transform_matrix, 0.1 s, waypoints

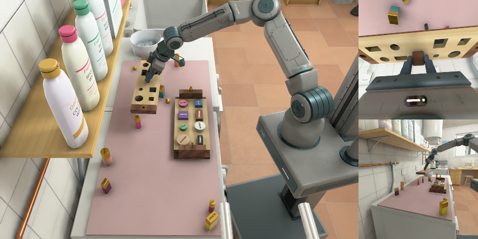R 580 -406 197, 48 -16 -86, 30 96 -1, 32. Base. Camera 692 601 1038, -16 -65 -75, -97 25 -1
matrix: -0.826 0.296 0.479 0.580 0.251 0.955 -0.157 -0.406 -0.504 -0.009 -0.864 0.197; gripper: 0.032
base: 0.000 0.000 0.000

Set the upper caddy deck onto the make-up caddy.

matrix: -0.823 0.318 0.470 0.528 0.275 0.948 -0.159 -0.347 -0.496 -0.002 -0.868 0.199; gripper: 0.021
